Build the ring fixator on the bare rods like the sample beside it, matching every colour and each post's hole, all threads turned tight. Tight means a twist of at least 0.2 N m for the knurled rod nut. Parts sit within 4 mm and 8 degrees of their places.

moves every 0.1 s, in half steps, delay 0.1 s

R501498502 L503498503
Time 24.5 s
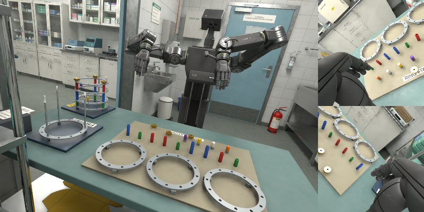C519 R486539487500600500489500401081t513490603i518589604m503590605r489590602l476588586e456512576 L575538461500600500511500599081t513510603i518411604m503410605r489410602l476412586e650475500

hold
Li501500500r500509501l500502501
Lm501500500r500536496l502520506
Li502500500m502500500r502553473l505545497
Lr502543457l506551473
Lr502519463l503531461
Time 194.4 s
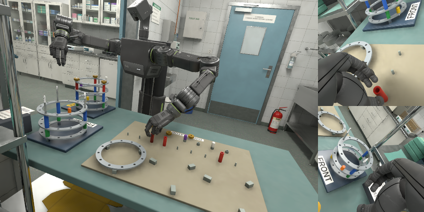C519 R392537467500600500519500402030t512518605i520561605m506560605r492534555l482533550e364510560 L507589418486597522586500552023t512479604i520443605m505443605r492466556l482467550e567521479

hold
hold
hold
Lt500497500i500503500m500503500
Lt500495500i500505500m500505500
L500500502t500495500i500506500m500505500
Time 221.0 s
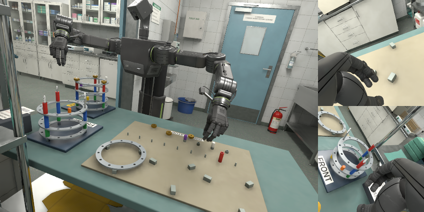C519 R392537467500600500519500402030t512518605i520561605m506560605r492534555l482533550e364509560 L557574397473596500502500600023t512478604i520443606m505443605r492467555l482467550e577515492

L614542504500492498500
L577548504
L545546502
L520534503
hold
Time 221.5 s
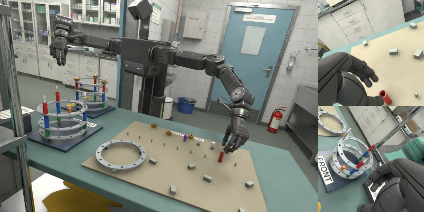C519 R392537467500600500519500402030t512518605i520561605m506560605r492534555l482533550e364509560 L575583397473596500498500600023t512478604i520443606m505443605r492467555l482467550e576518491

hold
hold
hold
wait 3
L495496503
hold
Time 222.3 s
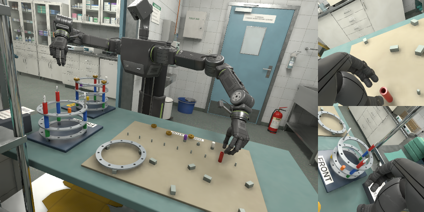C519 R392537467500600500519500402030t512518605i520561605m506560605r492534555l482533550e364509560 L576585397474597499498500600023t512478604i520443606m505443605r492467555l482467550e576518490

hold
L497498503
hold
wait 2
L493506504
L487516503
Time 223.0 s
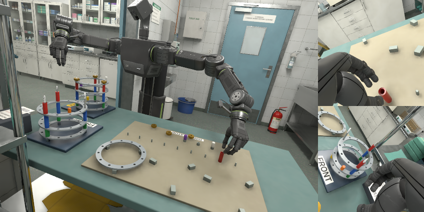C519 R392537467500600500519500402030t512518605i520561605m506560605r492534555l482533550e364509560 L575585397474597499498500600023t512478604i520443606m505443605r492467555l482467550e576518490

L487524503
L491526502
L495520503
L499514504
hold
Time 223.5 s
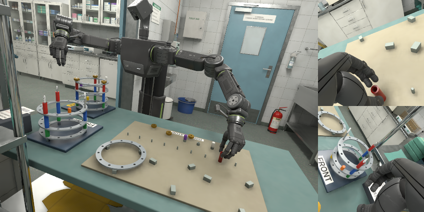C519 R392537467500600500519500402030t512518605i520561605m506560605r492534555l482533550e364509560 L573590397474597499498500600023t512478604i520443606m505443605r492467555l482467550e575519488

L499502504
hold
Lt501497500i499505500m500502500
Lt501495500i499507500m500505500
Li500507499
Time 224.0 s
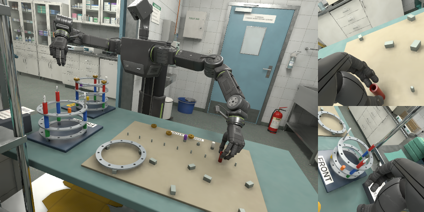C519 R392537467500600500519500402030t512518605i520561605m506560605r492534555l482533550e364509560 L573591397474597499498500600019t512477604i520445606m505444605r492467555l482467550e574519488

Lt500496500i500505499m500505500
Lt500496500i500503500m500505500
Lt500498500i500501500m500501500
Lt500494498i499504499m500502499r500500499l500500499
Lt501490497i499505498m499503498r500500497l501500498
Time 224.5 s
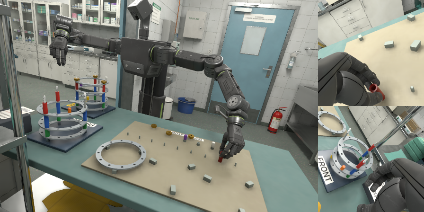C519 R392537467500600500519500402030t512518605i520561605m506560605r492534555l482533550e364509560 L573591397474597499498500600009t513472605i520451605m506450605r492467555l482467550e574519488

L500498502t501491497m499504498
Lt501491497i499506498m500505498l501499498
Lt501491497r500500498l501500498
Lr500500498
Li499506498r500500498l500500498
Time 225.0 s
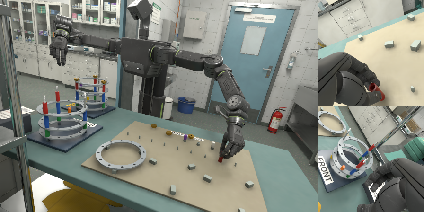C519 R392537467500600500519500402030t512518605i520561605m506560605r492534555l482533550e364509560 L573591397474597499498500600006t513470604i520452605m505451605r492467551l483467546e574519488

Lt501490497r500500498l500500498
Lr500500498
Lr500499498l500499498
hold
L499490504
L499474504
L488450506500502500500i498506498r500499499l500499499
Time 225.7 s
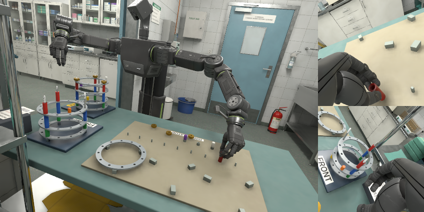C519 R392537467500600500519500402030t512518605i520561605m506560605r492534555l482533550e364509560 L573590397474597499498500600006t513470604i520452605m506451605r492466548l482466544e575519488

L472422508500504500500
L443412514500508500500
L412422519499512498500
L386438523499516498500r499499499
L371450524499520498500
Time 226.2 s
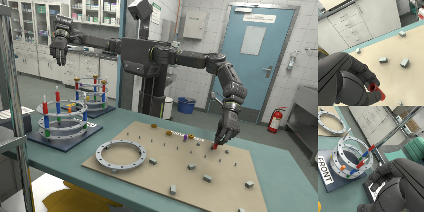C519 R392537467500600500519500402030t512518605i520561605m506560605r492534555l482533550e364509560 L564577399475597501503500600006t512470604i519452605m506451605r492465547l482465543e578516493

L367454525499520498500e503494505
L363458526499520498500
L363458526499520498500
L363458526499520498500
L363458526499520498500
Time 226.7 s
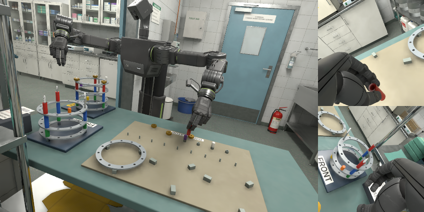C519 R392537467500600500519500402030t512518605i520561605m506560605r492534555l482533550e364509560 L534567404478597503517501598006t512470604i519452605m506451605r491464547l482465543e578513493

L363458526499520498500
L362460528500522498500
L362460528500522500500
L365458526500520500500
L365458526499520498500
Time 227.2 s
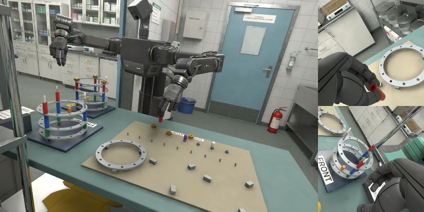C519 R392537467500600500519500402030t512518605i520561605m506560605r492534555l482533550e364509560 L507560408480598506531501595006t512470604i519452605m506451605r491464547l482465543e572515485

L363458526499520498500
L363458526499520498500
L362458528499520498500
L362458528499520498500e423504435
L365460526499520498500e414500435
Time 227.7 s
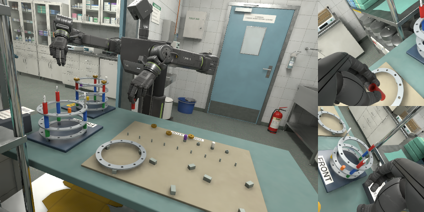C519 R392537467500600500519500402030t512518605i520561605m506560605r492534555l482533550e364509560 L479552413483598508544500590006t512470604i519452605m506451605r491464547l482465543e559517473

L365460526499520498500e407496440
L365460526499520498500
L362458528499520498500
L364458528499520498500
L367460527498520500500
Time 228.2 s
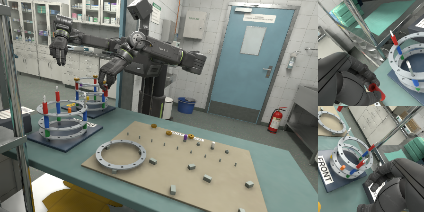C519 R392537467500600500519500402030t512518605i520561605m506560605r492534555l482533550e364509560 L452544417486599510556500583006t512470604i519452605m506451605r491464547l482465543e540516461

L388474523498516500500
L422496517498512500500
L456512512t502491497i499507497
hold
hold
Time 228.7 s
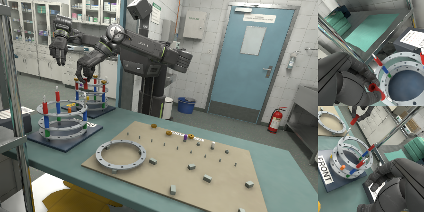C519 R391537467500600500519500402030t512518605i520561605m506560605r492534555l482533550e364509560 L436542420488599510563500578006t513470604i520453605m506451605r491464547l482465543e527516458

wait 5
L501498502
hold
hold
L501504502499500504500
L503508505498500508500
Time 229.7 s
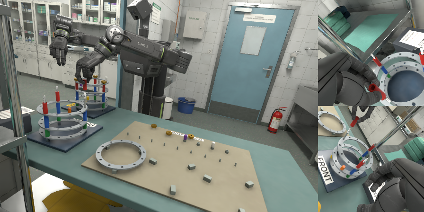C519 R392537467500600500519500402030t512518605i520561605m506560605r492534555l482533550e364509560 L436543420488599510563500578006t513471604i520453605m505451605r491464547l482465543e527516458

L503510505
L503512503
L499514504
L499520504e500504500
L499528504e500504500
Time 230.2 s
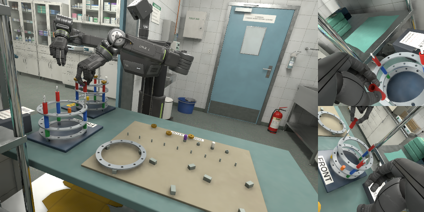C519 R392537467500600500519500402030t512518605i520561605m506560605r492534555l482533550e364509560 L436546420484598509563503578006t513471604i520453605m505451605r491464547l482465543e529518458

L500536502
L501538502
L501538502
L501544504
L501548504
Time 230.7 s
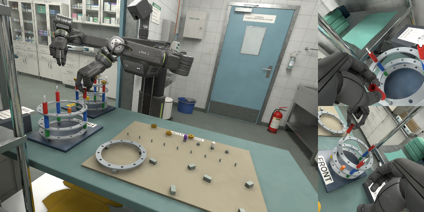C519 R392537467500600500519500402030t512518605i520561605m506560605r492534555l482533550e364509560 L436553420484598509563503578006t513471604i520453605m505451605r491464547l482465543e530520458

L500546502
L500538502
L500526502
L501516504
hold
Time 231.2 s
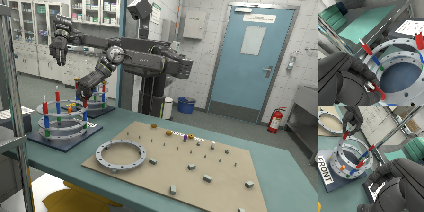C519 R392537467500600500519500402030t512518605i520561605m506560605r492534555l482533550e364509560 L436561420484598509563503578006t513471604i520453605m505451605r491464547l482465543e530523459

Lt501492497i499505498m500503499
Lt500497500i500502500m500501500
L500498502t500501500i500499500m500499500
Lt500501500i500499500m500499500
Lt500502500i500498500m500498500
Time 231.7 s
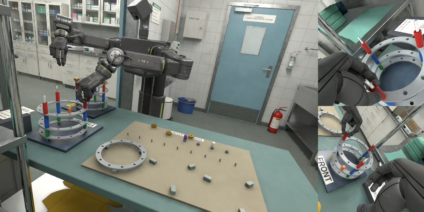C519 R392537467500600500519500402030t512518605i520561605m506560605r492534555l482533550e364509560 L436562420484598509563503578008t513472605i520452605m506450605r491464547l482465543e530523459

Lt500502500i500498500m500497500
Lt500506500i500493500m500494500r500501501l500500501
Lt500505500r500502503l501502502
Li500495500r500501505l500502504
Ll500501503
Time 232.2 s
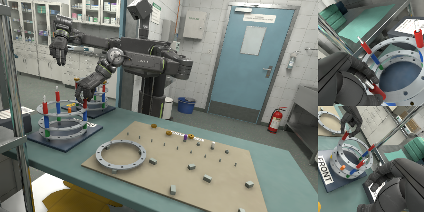C519 R392537467500600500519500402030t512518605i520561605m506560605r492534555l482533550e364509560 L436562420484598509563503578019t512477604i520445605m506445605r491465548l482466544e530523459

Li500499500m500499500r500500502
Lr500500502l501500501
Ll501500501
Lr500500502l500500501
Lr500500502l500500501
Ll500500501
Lr500500502l501500501
L501490504l500500501
L501476504l500500501
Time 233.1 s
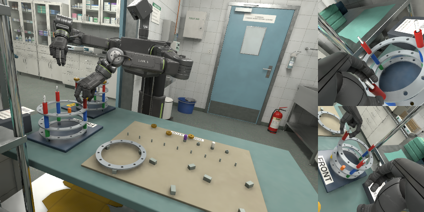C519 R392537467500600500519500402030t512518605i520561605m506560605r492534555l482533550e364509560 L436562420484598509563503578022t512478604i520443605m506443605r491466555l482467549e530523459

L503448503
L512418503
L536418504499502498500
L574448509499504498500
L606486512497506495500
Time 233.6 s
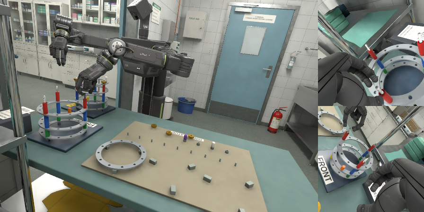C519 R391537467500600500519500402030t512518605i520561605m506560605r492534555l482533550e364509560 L439550420485598509563503578023t512478604i520443605m506443605r491466556l482467550e534519459

L627516511497506495500
L635530513497506493500
L637538513497506493500
L635540513497506493500
L635540513496506493500
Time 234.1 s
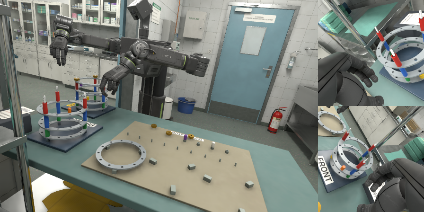C519 R392537467500600500519500402030t512518605i520561605m506560605r492534555l482533550e364509560 L462553422488599507566503575023t512478604i520443605m506443605r491466556l482467550e551519467

L635540513496506493500
L635540513497506493500
L635538513497506495500
L635538513497506495500e568480577
L634538515495506495500e558482577
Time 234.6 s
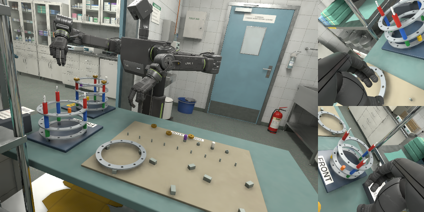C519 R392537467500600500519500402030t512518605i520561605m506560605r492534555l482533550e364509560 L492563424492600505569502572023t512478604i520443605m506443605r491466556l482467550e572514486

L635538513496506493500e549486573
L635538513497506493500
L635540513497506493500
L635540513497506493500
L635538513495506495500
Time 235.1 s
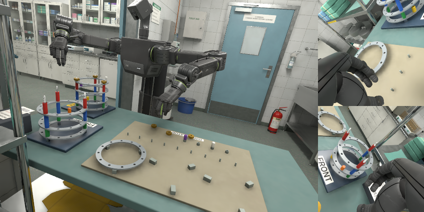C519 R392537467500600500519500402030t512518605i520561605m506560605r492534555l482533550e364509560 L519571426496600503572501569023t512478604i520443605m506443605r491466556l482467550e581512500

L624542512495506495500
L608552511495506495500
L580558508
L550556505
L524542503
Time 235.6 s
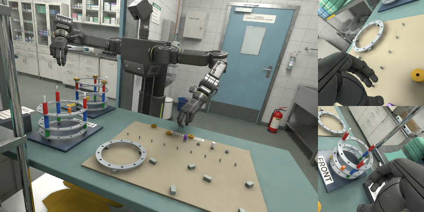C519 R392537467500600500519500402030t512518605i520561605m506560605r492534555l482533550e364509560 L541581427499600500575501566023t512478604i520443605m506443605r491466556l482467550e584513507

L510524502
hold
L499502504
hold
hold
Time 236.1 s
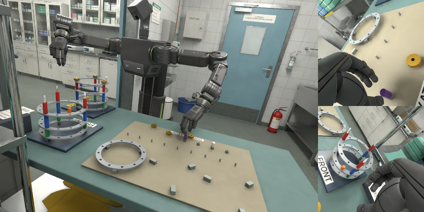C519 R392537467500600500519500402030t512518605i520561605m506560605r492534555l482533550e364509560 L543586427500600500575500566023t512478604i520443605m506443605r491466556l482467550e584513506

hold
L500498502
L500504502
L500516502500500498500
L500526502
L500530502
L500526502
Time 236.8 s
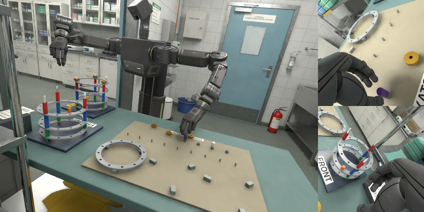C519 R392537467500600500519500402030t512518605i520561605m506560605r492534555l482533550e364509560 L543589427500600500575500566023t512478604i520443605m506443605r491466556l482467550e584514505

L500520502
L500512502
hold
hold
hold
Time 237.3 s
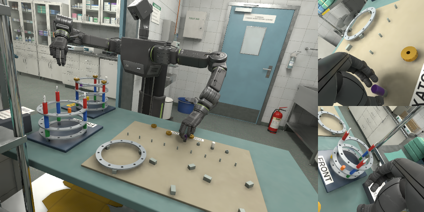C519 R392537467500600500519500402030t512518605i520561605m506560605r492534555l482533550e364509560 L543592427500600500575499566023t512478604i520443605m506443605r491466556l482467550e583515504

Lt500495500i500505500m500505500
hold
Li500505500m500505500
Lt500496500i500505500m500505500
Lt500496500
Lt501496499i499502499m500501499r500500499
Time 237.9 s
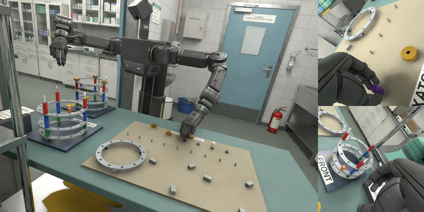C519 R392537467500600500519500402030t512518605i520561605m506560605r492534555l482533550e364509560 L543592427500600500575499566010t512473605i520450606m506450605r491466556l482467550e583515504

Lt501492497i499503498m499502498r500500498l501500499
Lt502489496i499505498m499503498r500500497l501500498
Lt501491497i499506498
Li499508498r500500498l501500498
Lr500500498l501500498
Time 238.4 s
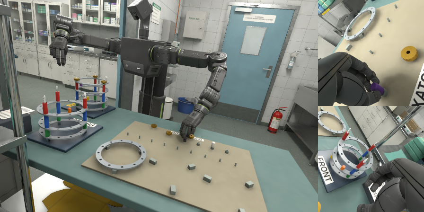C519 R392537467500600500519500402030t512518605i520561605m506560605r492534555l482533550e364509560 L543592427500600500575499566006t512469603i520449605m505453603r491466553l482467548e583515504

Lt502492498m500502500r500500498
Lr500500498l500500498
hold
Lt503491497i498509497m500502499r500500498l500500498
Lt503494499i498507498m500501500r500499498l500499498
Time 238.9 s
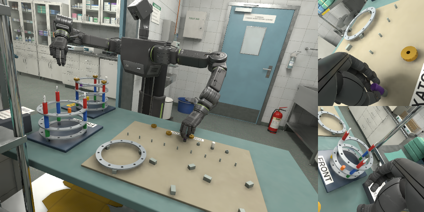C519 R392537467500600500519500402030t512518605i520561605m506560605r492534555l482533550e364509560 L543592427500600500575499566005t511469604i521450605m505454604r492466550l482467545e583515504

L499496504l500499499
L499484504r500499499
L495466503t502493498m501500500r500499499l500499500
L476440505
L450422505e501486504
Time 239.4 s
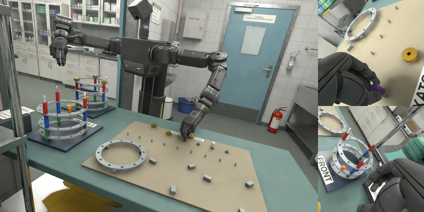C519 R392537467500600500519500402030t512518605i520561605m506560605r492534555l482533550e364509560 L543590427501600500575499566006t512470604i520450606m505454604r492465548l482466544e583514504

L416428507t502495498e494488488
L389446509
L370460511t502493498
L362468511t502490497i498508497m499501499
L360470513i498509497m499502499r500499499
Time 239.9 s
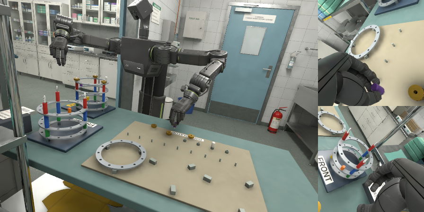C519 R392537467500600500519500402030t512518605i520561605m506560605r492534555l482533550e364509560 L524578428501600500575499566006t512470604i520450606m505454604r492465548l482465543e581511500

L358472512t503489497
L358472512i498510497l500500499
L360472513
L360470513
L360470513t503491497i498508497
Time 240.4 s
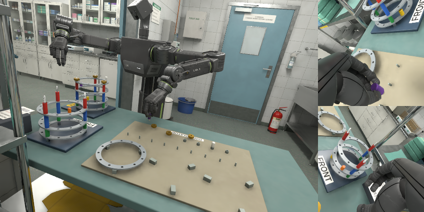C519 R392537467500600500519500402030t512518605i520561605m506560605r492534555l482533550e364509560 L498573430501600501575499566005t512469604i520450606m505454604r492464547l482465543e575514488

L358470512t503493497m501500500
L358472512t503494498i499507497
L358470512t502493498i499508497l500500501
L360470513t502493498e392520426
L359470515e386514433
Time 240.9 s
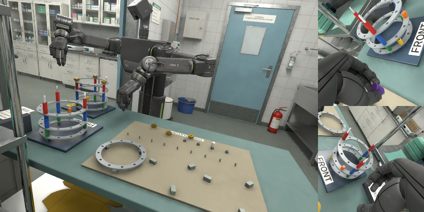C519 R392537467500600500519500402030t512518605i520561605m506560605r492534555l482533550e364509560 L467567432501600501575499566006t513470604i520450606m505454604r492464547l481465543e554521469

L359470515e377506439
L360470513
L360472513t502491497i498509497
L361472513t502490497m500501500
L370478513t502489497i498510497l501500499
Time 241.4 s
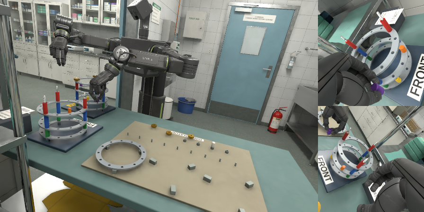C519 R392537467500600500519500402030t512518605i520561605m506560605r492534555l482533550e364509560 L439562433501600501575499566005t512470604i520450606m505454604r492464547l481465543e529522458

L401494510
L439512508
L472516506t503491497i498508497
L491512504t502495498i498507497m500499500
Lt502497499i499505498r500501501l500500501
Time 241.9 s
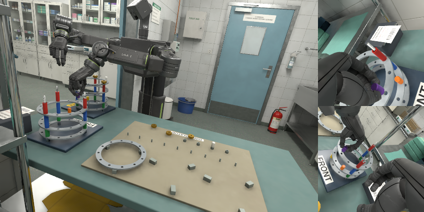C519 R391537467500600500519500402030t512518605i520561605m506560605r492534555l482533550e364509560 L423562435501600500575499566005t512470604i520450606m505454604r492464547l482465542e516523457

Lr500501502l500501502
Lt502493498i499507497
Lt502492498m500501500l500500501
L502498500499500504500i498507498r499500499l500499500
L506498499496500509500l500499499
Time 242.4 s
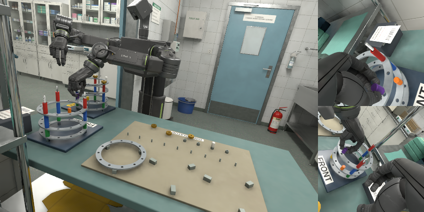C519 R391537467500600500519500402030t512518605i520561605m506560605r492534555l482533550e364509560 L423562435500600500575500566006t512470604i521450605m505454604r492465549l482466544e516523457

L509500498495502511500i498508498r500499499
L506504499
L504506501499500506500
L500508502t502493498i498506498
L500510502t502494498m500499500
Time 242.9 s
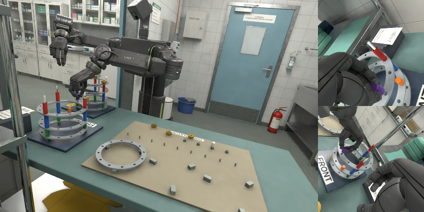C519 R392537467500600500519500402030t512518605i520561605m506560605r492534555l482533550e364509560 L423563434495600498575505566006t512470604i520450606m505454604r492464548l482465543e519525457

L500512502500500500500t502495499i499506498r500501501l501500501
L501512502
L501512502t502493498i499507497m500501500
L501508502
Le496496499
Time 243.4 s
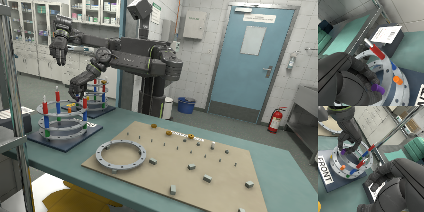C519 R392537467500600500519500402030t512518605i520561605m506560605r492534555l482533550e364509560 L423565434495600498575505566007t512471605i520450606m505453604r492465549l482465544e519526457

hold
Lt502492498r500500499l500500499
Lr500499499
hold
Lt502494498i499505498
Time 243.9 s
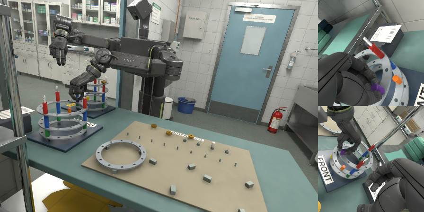C519 R392537467500600500519500402030t512518605i520561605m506560605r492534555l482533550e364509560 L423566434495600498575505566006t513471605i520450605m505453604r492464548l482465543e519525457

Lt501498500i500502500r500501500
Lt500501500i500499500m500499500
Lt500501500i500499500m500498500
Lt500502500i500498500m500497500
Lt500503500i500498500m500497500
Lt500505500i500495500m500494501r500500501l500500501
